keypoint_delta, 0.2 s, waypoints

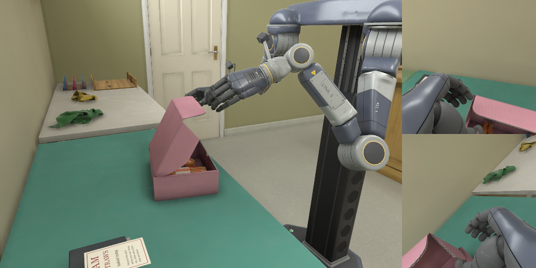R -40 272 1051, -60 35 -72, -77 0 64, 46, tips 15 16 124, 21 77 125, 4 78 125, -12 78 121, -27 80 110. L 45 187 778, -61 68 41, 68 18 71, 46, tips 15 -16 124, 21 -77 126, 4 -77 125, -13 -78 121, -28 -80 110. Base. Camera 485, 0 35 94, 100 0 0

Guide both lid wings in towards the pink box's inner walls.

R498506497505500497497500502t500500500m500500500l500500500 L511534474481475515485481499t500500500i500500500m500500500r500500500l500500500 B500500500
